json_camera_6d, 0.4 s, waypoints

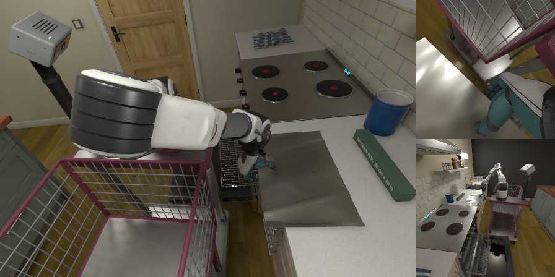R 188 118 760, 71 39 59, -70 52 49, 66, tips 15 6 124, 21 88 126, 4 86 125, -12 86 122. Camera 1404, -13 -73 -67
{"arm": {"position": [0.188, 0.118, 0.760], "rotation": [0.116, 0.759, -0.641, -0.697, 0.522, 0.492], "gripper": 0.066, "thumb": [0.015, 0.006, 0.124], "index": [0.021, 0.088, 0.126], "middle": [0.004, 0.086, 0.125], "ring": [-0.012, 0.086, 0.122]}}

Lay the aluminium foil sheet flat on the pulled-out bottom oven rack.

{"arm": {"position": [0.194, 0.116, 0.759], "rotation": [0.121, 0.755, -0.644, -0.666, 0.543, 0.511], "gripper": 0.053, "thumb": [0.015, 0.013, 0.124], "index": [0.021, 0.082, 0.126], "middle": [0.004, 0.079, 0.125], "ring": [-0.012, 0.080, 0.122]}}
